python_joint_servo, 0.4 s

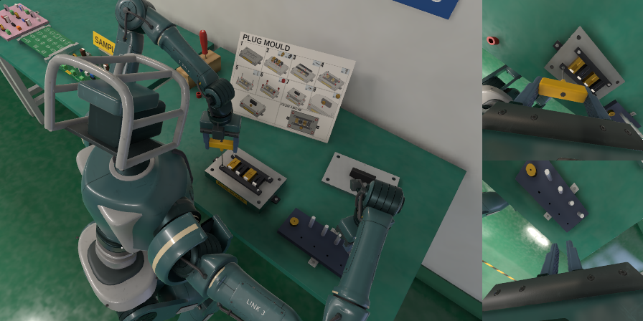R joints 130 76 -108 105 -75 109 -46, 381 -401 181, -1 0 -100, 97 -24 -1, 16. L joints 147 21 -120 122 -43 64 121, 300 55 154, -1 -1 -100, 72 -69 0, 75. Torso joints 259. Base. Camera -48 -517 944, 37 49 -79, 82 -57 2
right.servo_j([2.271, 1.319, -1.879, 1.825, -1.308, 1.895, -0.805])
right.gripper.move(0.016)
left.servo_j([2.558, 0.366, -2.088, 2.127, -0.746, 1.124, 2.117])
left.gripper.move(0.075)
torso.move(0.259)
base.move(0.000, 0.000, 0.000)

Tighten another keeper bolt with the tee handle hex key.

right.servo_j([2.270, 1.318, -1.879, 1.823, -1.308, 1.895, -0.806])
left.servo_j([2.378, 0.443, -1.921, 2.130, -0.885, 1.260, 1.392])
left.gripper.move(0.066)
